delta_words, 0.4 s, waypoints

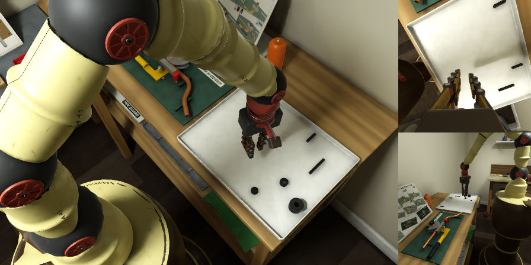R 95 840 437, -1 100 1, 94 1 35, 22. Camera 943, -6 86 50, 100 7 0

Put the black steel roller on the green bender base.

R right 102 down 11 near 135 tipnear 1 cw 7
